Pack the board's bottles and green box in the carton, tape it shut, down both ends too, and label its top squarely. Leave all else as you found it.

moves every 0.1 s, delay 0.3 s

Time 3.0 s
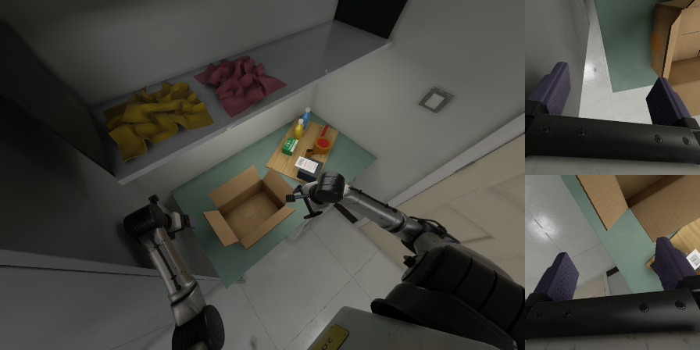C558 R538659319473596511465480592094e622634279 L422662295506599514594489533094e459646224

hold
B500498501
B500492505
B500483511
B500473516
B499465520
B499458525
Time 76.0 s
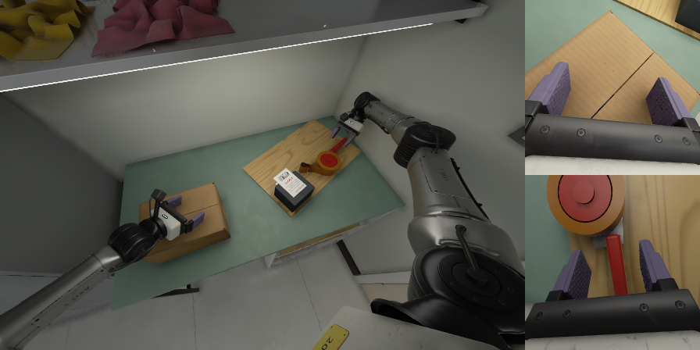C558 R586651390457582462434500575061e605589329 L439637306546555570584500446094e384582206

R500521499
R501517499
R501510499
hold
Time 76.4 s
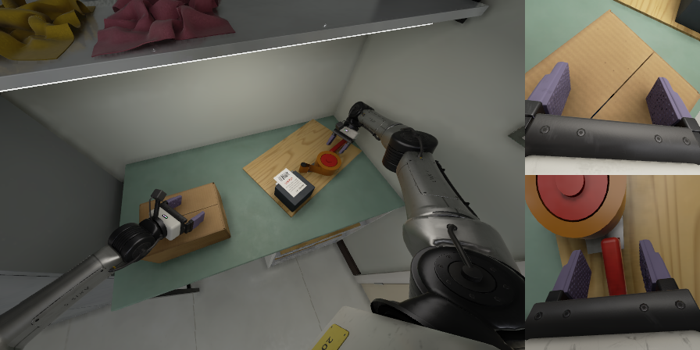C558 R585660389457582462433500575061e599594330 L439637306546555570584500446094e384582206

hold
R501500500500500500460
R501500499500500500460
R500500499500500500460
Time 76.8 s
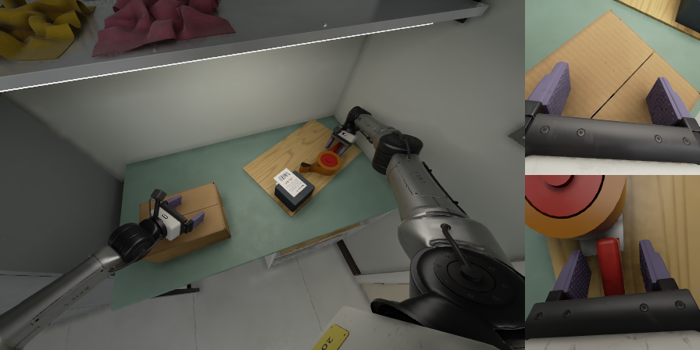C558 R584665389457582462433500575061e595597331 L439637306546555570584500446094e384582206

R501500499500500500460
R501501500500500500460
R501501499500500500462
R500500499
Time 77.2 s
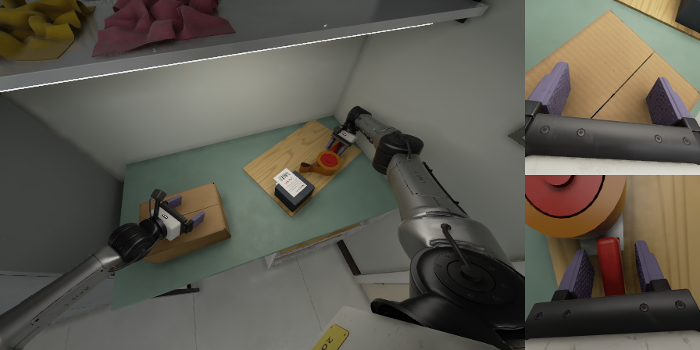C558 R585665389457582462433500575047e595597331 L439637306546555570584500446094e384582206

hold
hold
hold
hold
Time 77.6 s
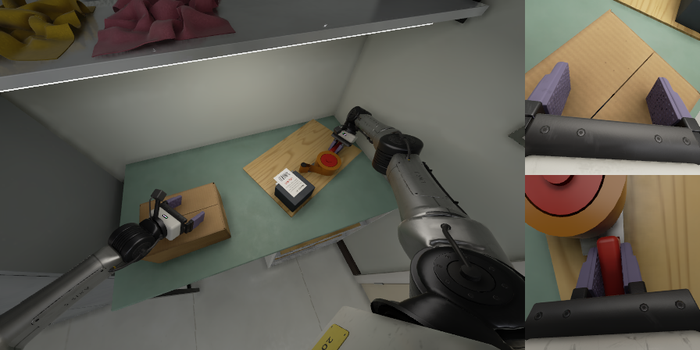C558 R585665389457582462433500575022e595597331 L439637306546555570584500446094e384582206

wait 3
R501499500
R501491500
R501481499
R502467499499500500500
R502457499
R500454500
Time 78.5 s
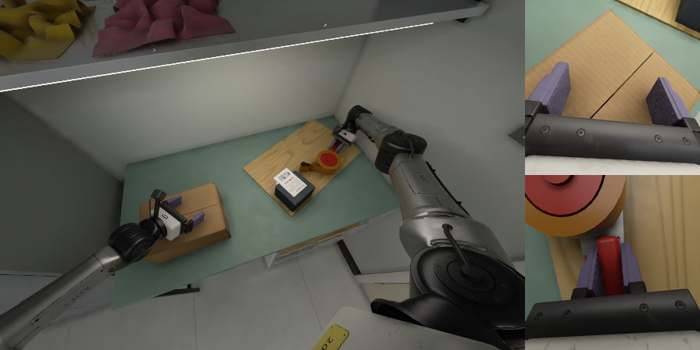C558 R584663389458583463433500575022e597596331 L439637306546555570584500446094e384582206

R500456500
R500465499
R501475499
R501487499
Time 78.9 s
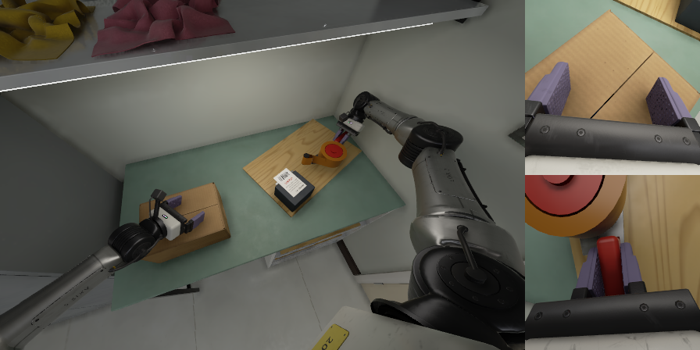C558 R585646389458583463433500575022e608587328 L440637306546555570584500445094e384582206

hold
hold
hold
hold
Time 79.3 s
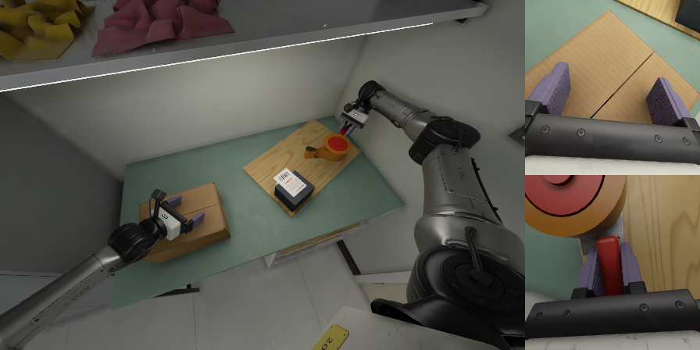C558 R585637389458583462433500575022e612582327 L439637306546555570584500445094e384582206

R500499500498500501500
L502507499
L505507501 B500502502
R501499499 L509507502498501501500 B501504505
R501500498499500501500 L512507503498502501500 B502505507
L514507506499503501500 B503506509
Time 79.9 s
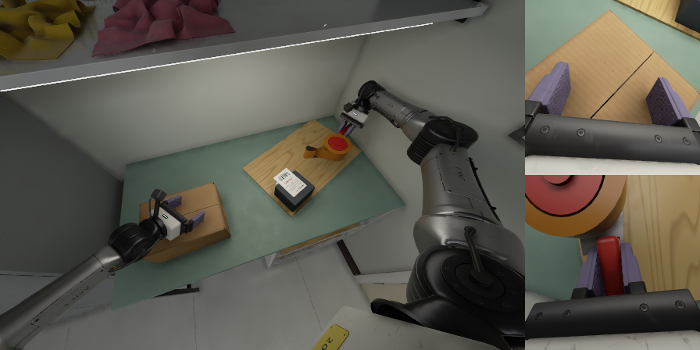C558 R585637389458582462433500575022e611582327 L440637307546555570584500446094e384582206

L519506508499503500500 B503508512
L522507508499503501500e509505518 B503510514
L524507508499503501500 B504512515
L527507510499504501500 B506513517
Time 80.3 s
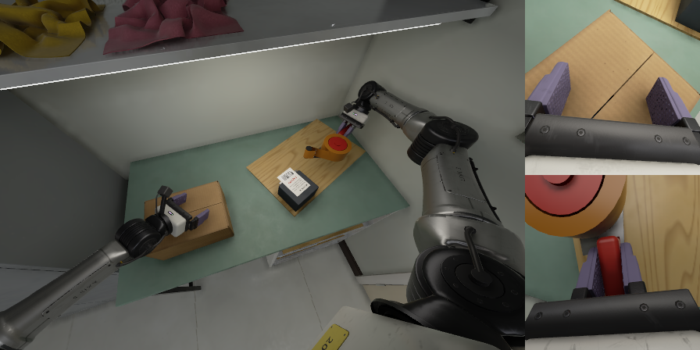C558 R585638389457582462433500575022e610582327 L445637310548555569582500443094e386584211

L530507511499504501500 B506513519
L532506511499504501500 B506514520
L534506510499504501500e516506524 B506514520
L534507510499504501500 B507515521
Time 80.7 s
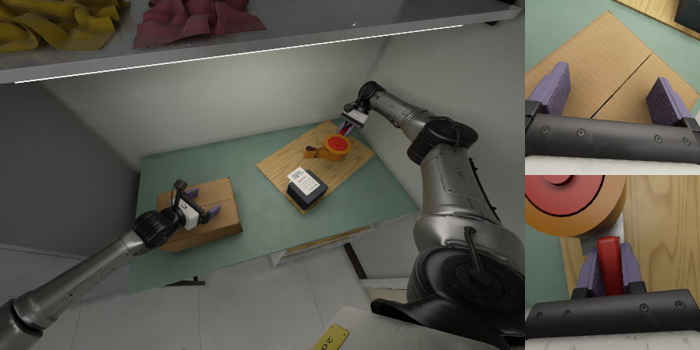C558 R585638389457582462433500575022e611582327 L454637314550555567580500440094e390585218

L534506510499505501500 B508515521
L535506509499505501500 B508515521
L535506508499505501500 B507514521
L535507506499504501500 B507513521
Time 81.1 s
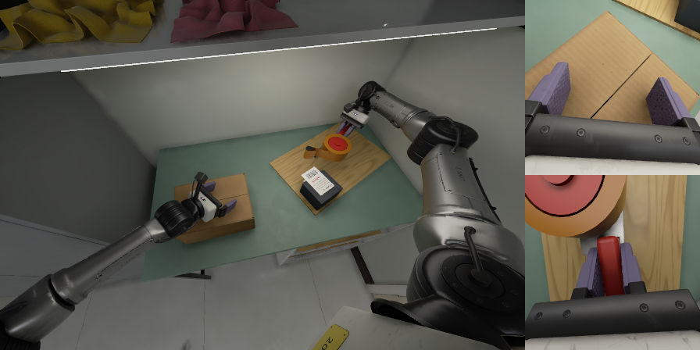C558 R585638389457582462433500575022e611582327 L467637319554555564576500435094e396587227

L533507505499504501500e519506519 B508513520
L531507505499504501500e518503518 B508513518
L528507504499503501500e517503516 B507512517
L526507502499503501500e517506514 B506510515
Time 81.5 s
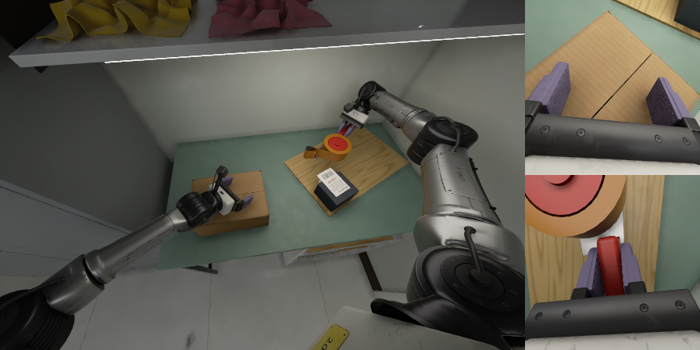C558 R585638389457582462433500575022e611582327 L481637323558555560572500430094e404589236

L524507501499503501500e514504511 B506508513
L520506501499503501500 B505507511
L516506500 B504506510
L512506498499501501500 B503504507
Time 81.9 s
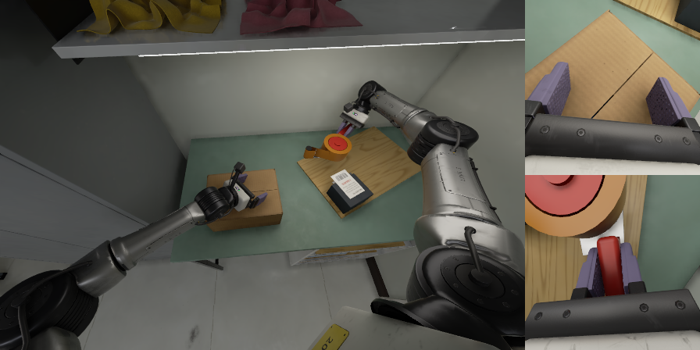C558 R585638389457582462433500575022e611582327 L493637326561555557568500427094e411590243

L508507499 B502503505
L505507499
hold
hold
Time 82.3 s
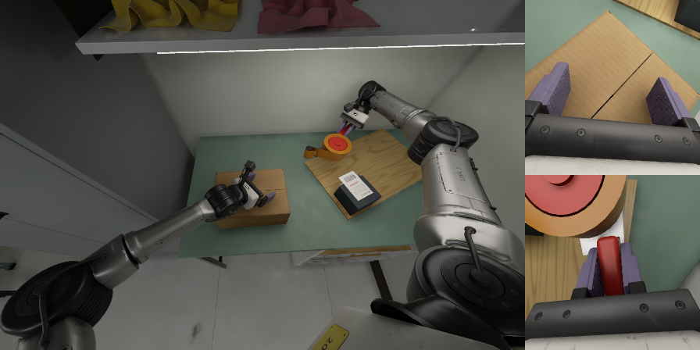C558 R585638389457582462433500575022e612582327 L500637327563555555566500425094e415591246

hold
hold
R490498498497503498500 L500502499500500500500
R477497496495506494500 L500503499
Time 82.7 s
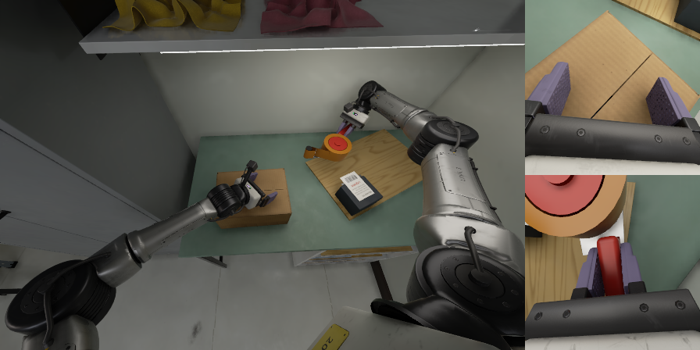C558 R585637389457582462433500575022e611582327 L501637327563555555566500425094e415591246

R461495494492509490500 L500505499
R450493492489512487500 L499507499
R444491490488513485500 L500507499
R442490488487514485500
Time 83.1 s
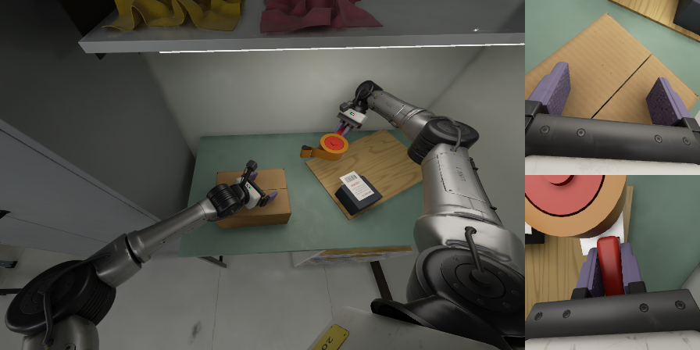C558 R580637389460583461437505577022e611582327 L501637327563554555566500425094e415591246

R441490487487515485500
R441489486487515485500
R440488485488515485500
R440487483488516485500
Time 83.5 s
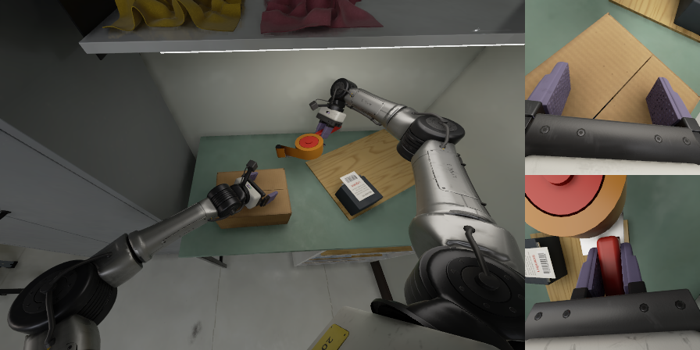C558 R558634385470584455457530585022e604582331 L501637327563554555566500425094e415592246

R440487482488516485500
R441487480488516486500e462497509
R441486479489517486500
R442485479490517486500
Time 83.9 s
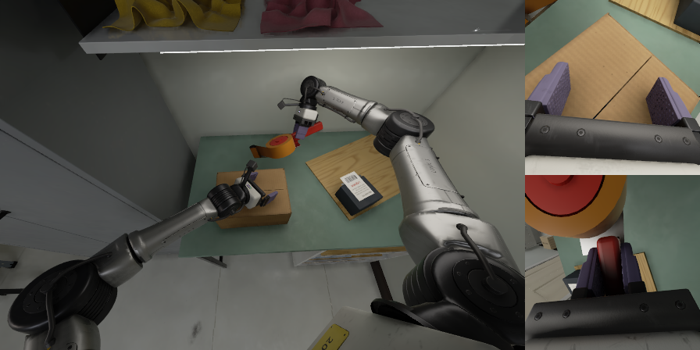C558 R532630378478582447487551585022e589583337 L501637327563554555566500425094e415592246

R442485477490517486500
R442485476489517486500
R443485475490517486500
R444485473490517486500
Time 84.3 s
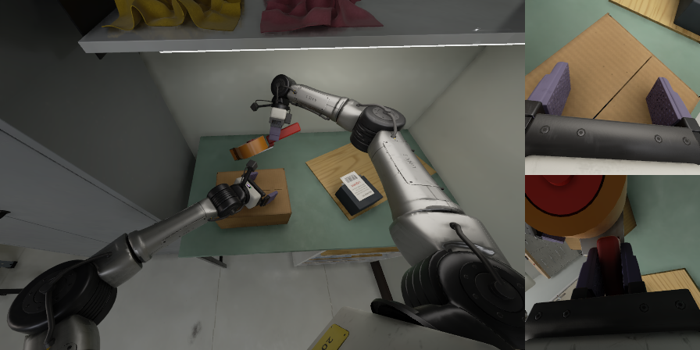C558 R507624370483578440520562576022e573582340 L501637327563554555566500425094e415592246

R445484471491517486500
R445484470491517485500
R447485469491517484500
R448485467492517484500
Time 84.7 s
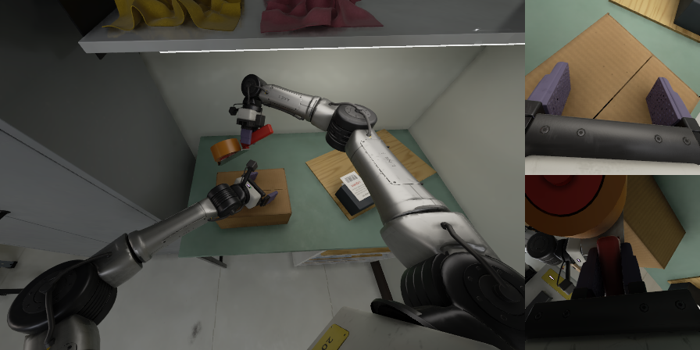C558 R483618359484573434552564557022e555581340 L501637327563554555566500425094e415592246

R451486466493516484500
R455487465493515484500
R460488464492515482500
R465490463492513481500
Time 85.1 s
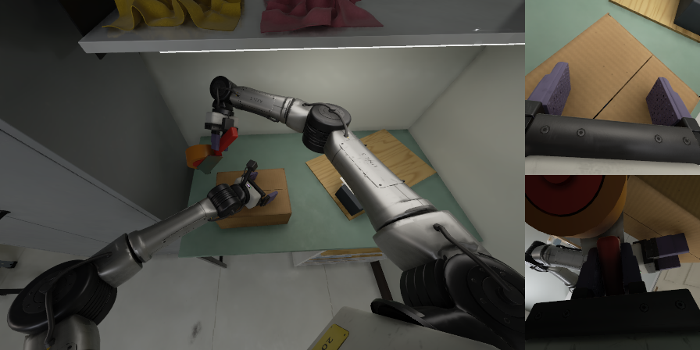C558 R460612346484569429578553534022e538578337 L501637327563554555566500425094e415592246

R474494463492510480500
R484497465492506480500
R498499473492501483500
R508501482493497488500
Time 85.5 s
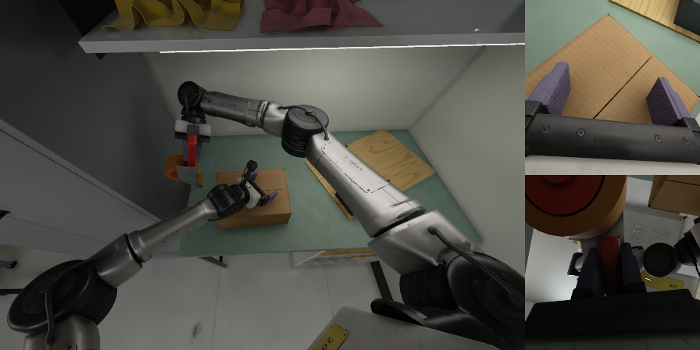C558 R442607331487565425595531510022e523576332 L501637327563554555566500425094e415592246

R513502492496497493500
R514502498
R514501501499499500500e516497508
R514501502e515497508
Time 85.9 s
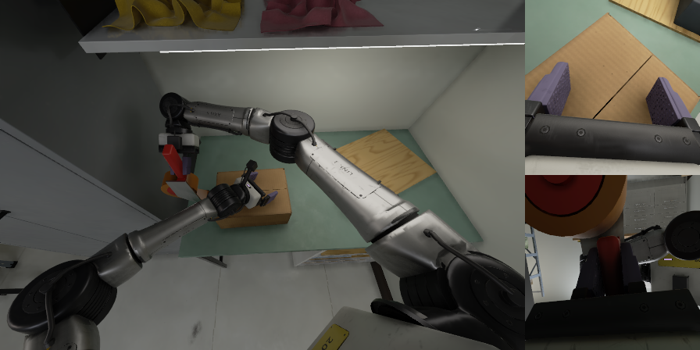C558 R441607319502557418600505506022e517577328 L501637327563554555566500425094e415592246

R513500501e516500507
R511501501
R507500500500500499500
hold
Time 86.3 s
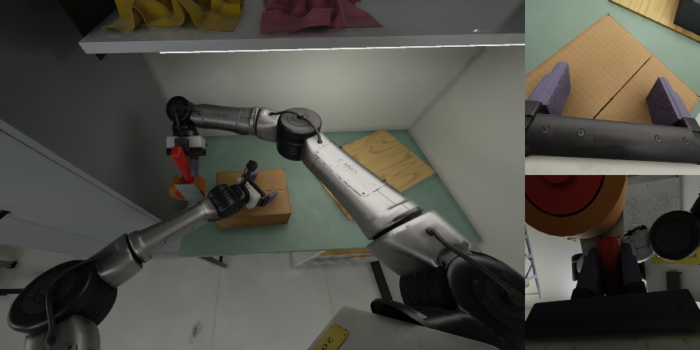C558 R446608319504556418600504507022e521577331 L501637327563554555566500425094e415592246

R503500501
R503500501
R503499501
R503493501
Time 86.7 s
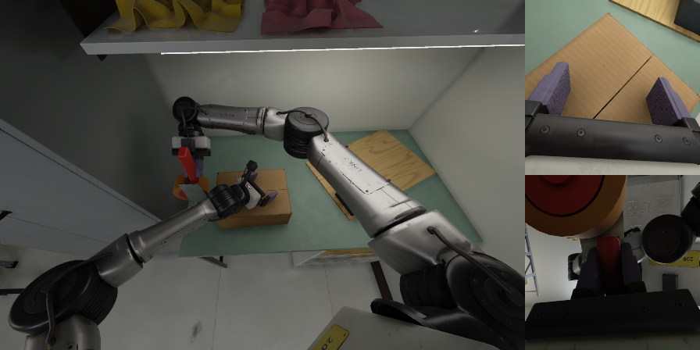C558 R448608319502557418600507507022e526578333 L501637327563554555566500425094e416592246

R503487501
R502482501
R502480500
R503479500
R504480500500500497500
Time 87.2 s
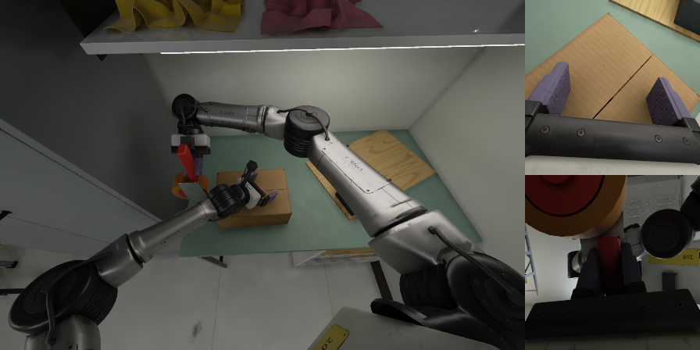C558 R448605319502557418599507507022e526577333 L501637327563554555566500425094e416592246

R505482501500500498500
R507483501500500499500
R516487501500500502500
R525491502499500507500
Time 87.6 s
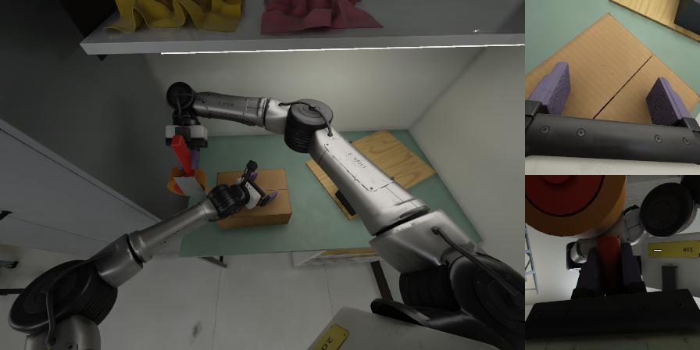C558 R449597319502557418599507507022e526573334 L501637327563554555566500425094e416592246

R532497503499500510500
R535501503499500509500
R534505502499500507500
R529506501499500506500 L500506497
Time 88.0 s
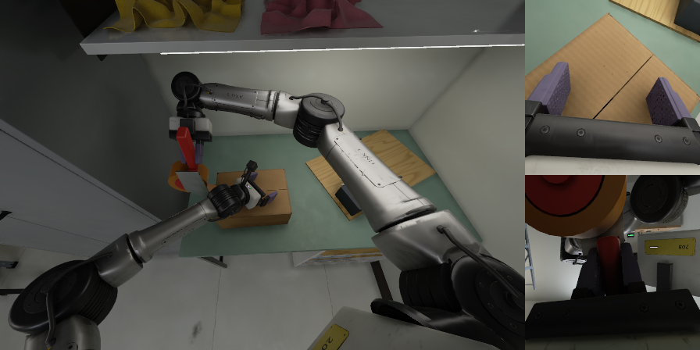C558 R456591320496556417598516507022e539572338 L501637327563554555566500425094e416592246

R518506500500500503500
R507506499500500500500
hold
hold
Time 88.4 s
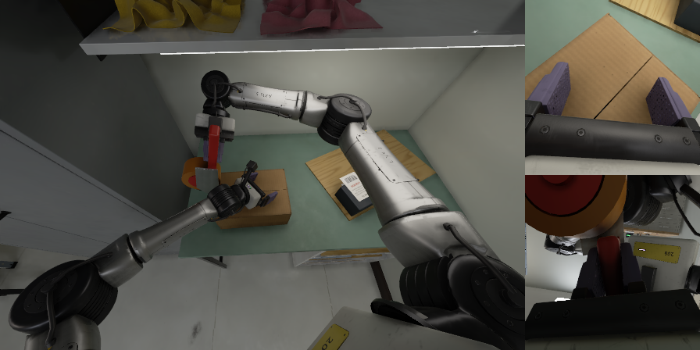C558 R468591321489554417595529506022e553575341 L501638327563554555566500425094e415592246

L500498494499500501460
R503505499 L500491489499500501460
R512506499500500501500 L500490476500500500460
R523506501500500503500 L499496463
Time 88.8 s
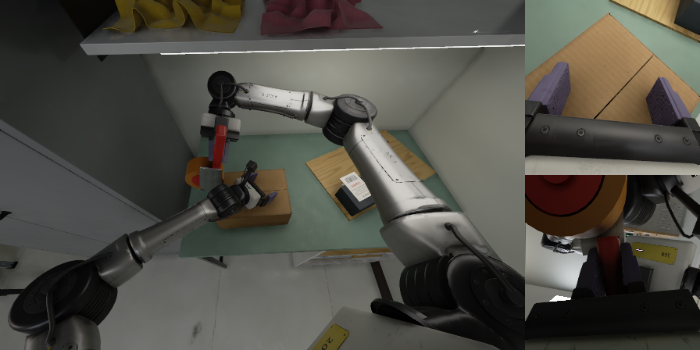C558 R469591321489554417595529506022e554575341 L501638327563554555566500425094e416592246

R533507501499500505500 L500502461500500500460
R537508502499500506500 L500505469500500500460
R541508503500500507500 L500510483500500500460e495510490
R545509503500500507500 L500514494499500500460e499505497
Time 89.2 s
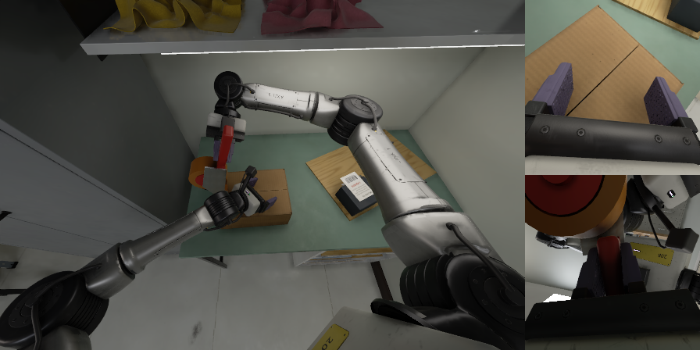C558 R474592321487554417594533506022e559576341 L500635318563555555566500425083e410595240

R551510503499500508500 L501510499499501500468e501503500
R557511504499500509500 Le502503500
R559513503499500510500
R559514503499500510500
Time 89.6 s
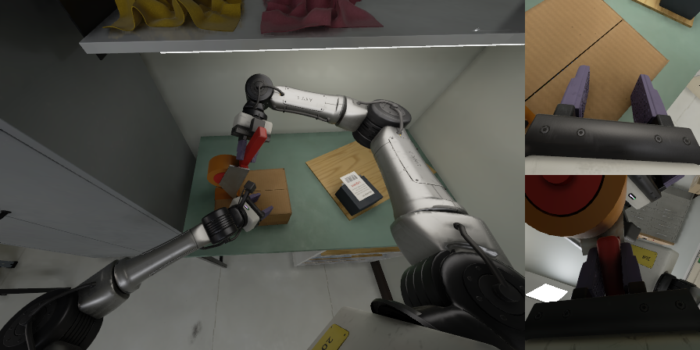C558 R490593322479550416588546506022e578578340 L500637310563555555566500425047e407600235

R558514503499500510500
R558515503500499509500
R557516503500499509500
R556516503499500509500
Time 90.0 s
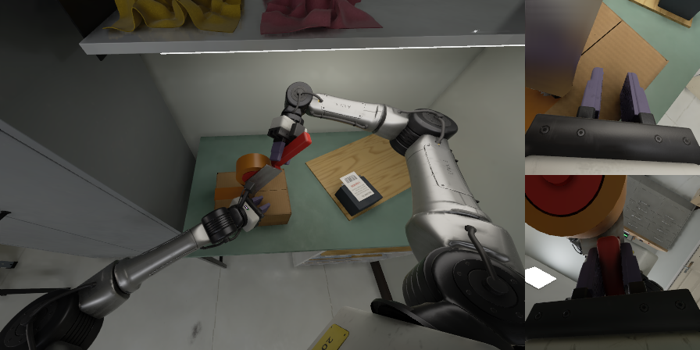C558 R517597324468543415576565504022e609579329 L500637310564554555565500424024e407600235

R549514502499500507500
R541513502500500505500
R534511502500500504500
R529509501500500502500
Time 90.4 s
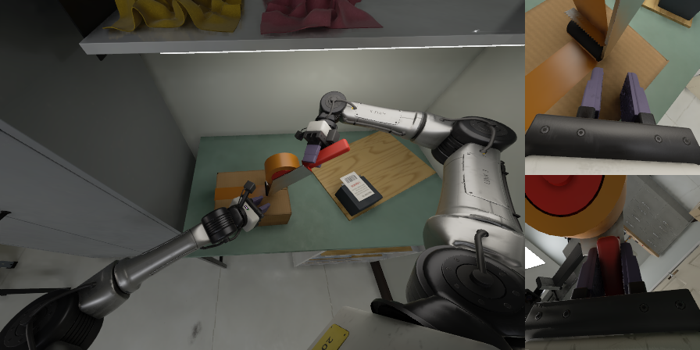C558 R537602325462536415564576504022e623575320 L500637310564554555565500424024e407600235

R525507500500500501500
R521507501500500500500
R516509501500500499500
R511512500500499499500
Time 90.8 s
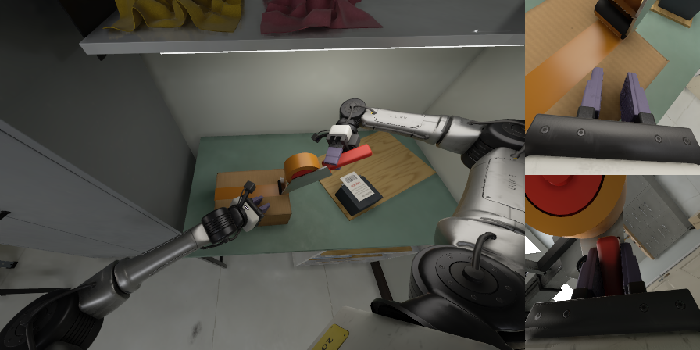C558 R553606326458531415555584503022e632570312 L500637310564554555565500424024e407600235

R504515499500500499500
R496516498500500500500
R491518497500500498500
R487521495
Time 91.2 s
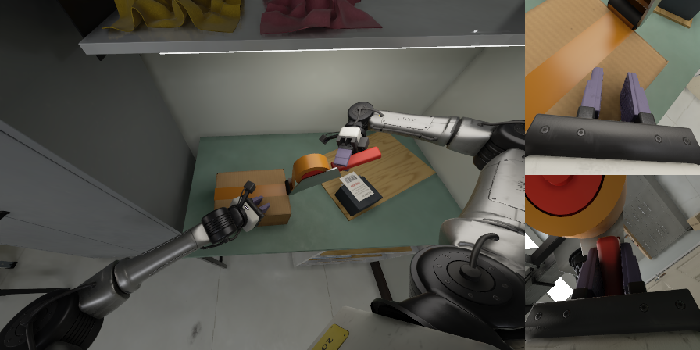C558 R559609327457529415552585503022e633569311 L500637310564554555565500424024e407600235

R486525494
R488528494
R490528494
R489525493502501492500
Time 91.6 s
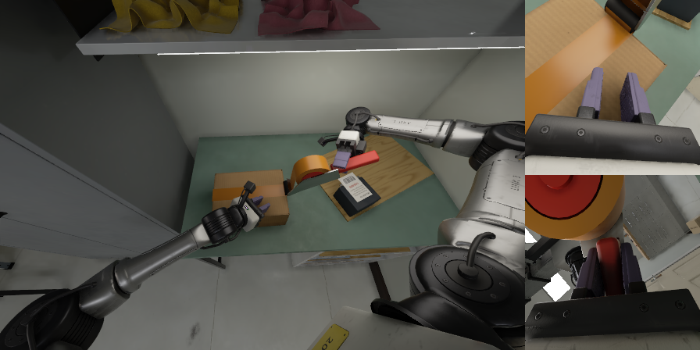C557 R559612328456527414548588503024e631571312 L501637310564554555565500424024e406600234

R485515493502501488500
R481504494503501483500
R477497494503501480500
R474496494503502478500
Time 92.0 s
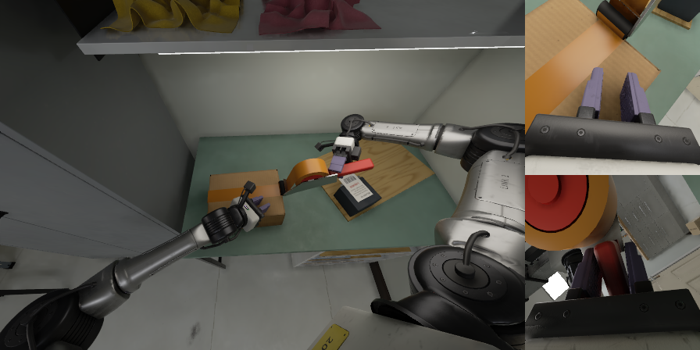C557 R558618328456525414547588502032e629573313 L501637310564554555565500424024e407600234

R472496493503502477500
R472498492503501478500
R474501492503501480500
R477504491503500481500
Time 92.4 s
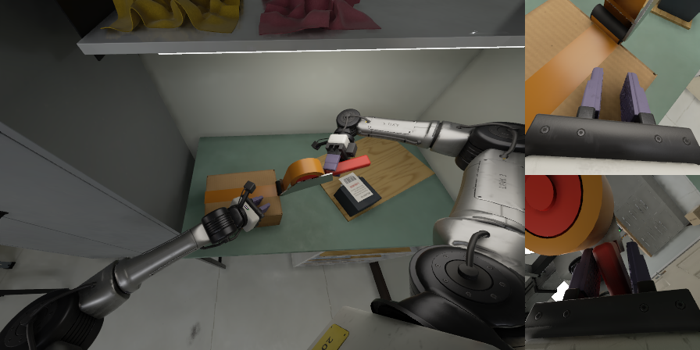C557 R553614327461533414560580503035e628574315 L501637310564554555565500424024e407600234

R483509491
hold
R491515491500501491500
hold
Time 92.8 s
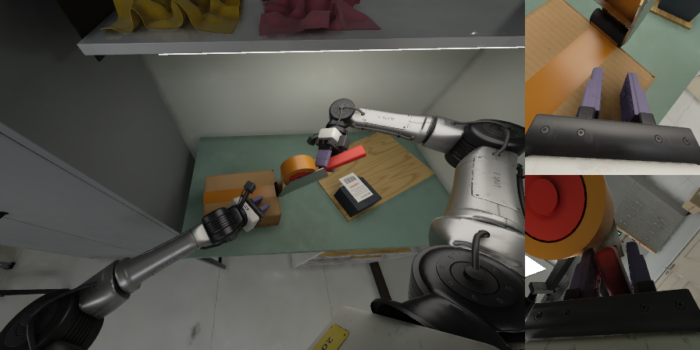C557 R546609327468542415574568505034e625575318 L501638310564554555565500424024e407600234

hold
R485513491501500488500e491501508
R480512491501500486500e486504511
R481513491
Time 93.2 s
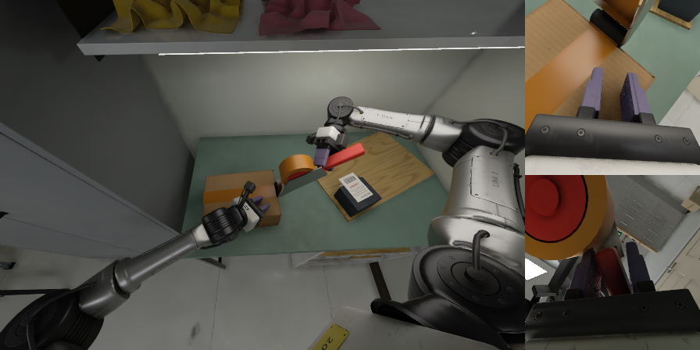C557 R545608327468542415575566505033e624575318 L501637310564554555565500424024e407600234

hold
hold
hold
R490518490501501493500
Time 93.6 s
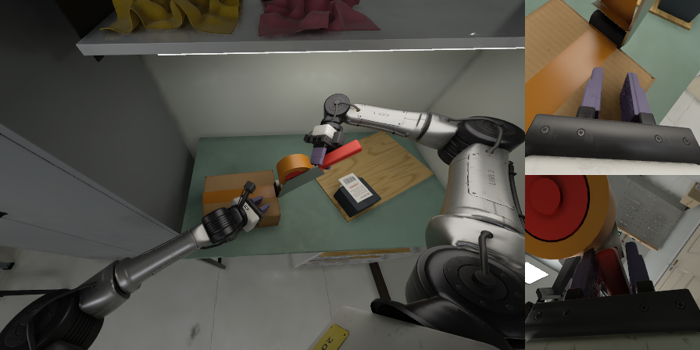C557 R543606327471544415578563506032e622575320 L501638310564554555565500424024e407601234

R491516491501500497500
R491514492501500499500
R493511493500500500500
R494510493500500501500
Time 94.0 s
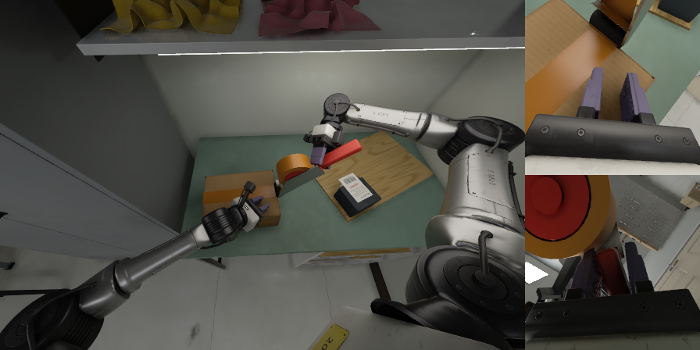C557 R542606327470544415577564506031e622575320 L501638310564554555565500424024e407600234

R496508494500500502500
R498500496500499504500
R502494503500499506500
R501493503500500508500
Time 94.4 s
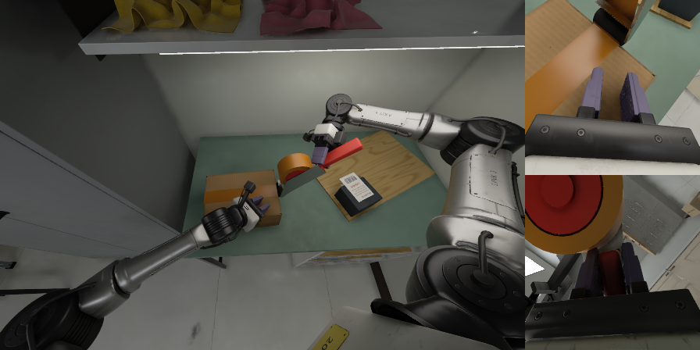C557 R542607327466542416571570506022e623575319 L500637310564554555565500424024e407600235

R500495501500500508500
R499497500500500507500
R498499500499500505500
hold
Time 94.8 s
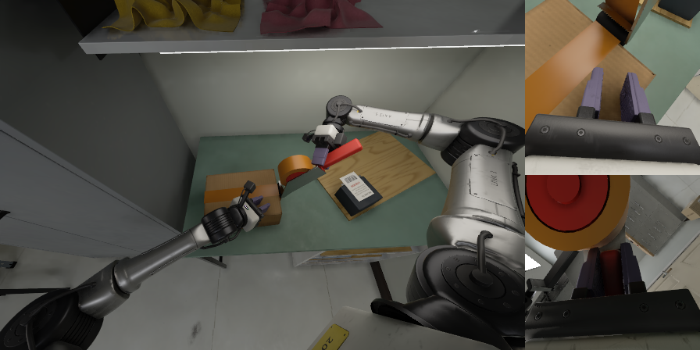C558 R542606327465540415567574507022e624574319 L500637310564554555565500424024e407600235

hold
hold
hold
R505502500500500503500
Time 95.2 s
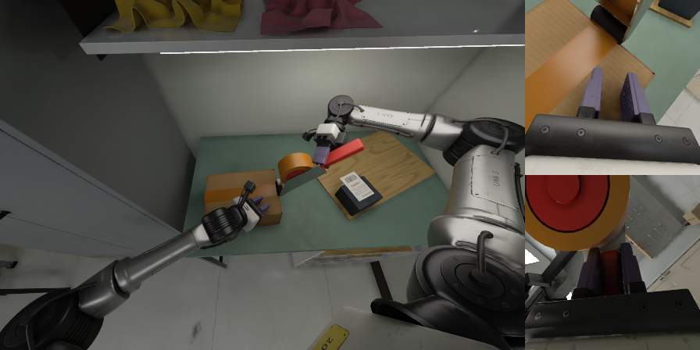C558 R542606327463538415563577507022e625574319 L500637310564554555565500424024e407600235

R510504501499500504500
R512507502499500505500
R511510502499500505500
R509513501499500506500
R505514500500500506500
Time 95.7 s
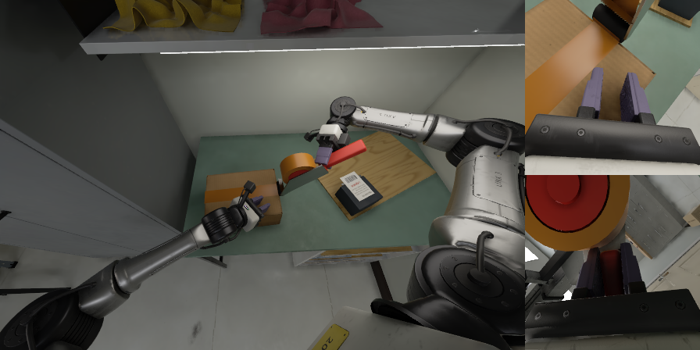C558 R545607328462536415561579506022e626574318 L500637310564554555565500424024e407600235

R500513499500500505500
R496510499
R493507499
R492506498499500504500
